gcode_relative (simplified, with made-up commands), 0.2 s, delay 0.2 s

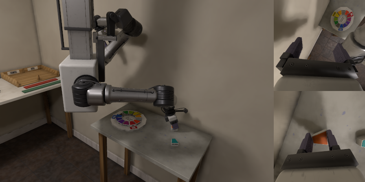R 593 -16 824, 40 0 -92, -2 -100 0, 44. L 129 374 1297, 50 -4 -87, -39 -90 -18, 94. Base. Camera 181 -1030 1534, 12 91 -41, 99 -11 5

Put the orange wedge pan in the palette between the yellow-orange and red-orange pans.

T1 G91 G1 X-20.4 Y9.4 Z19.0 A-0.1 B-0.1 C6.4 S33.9
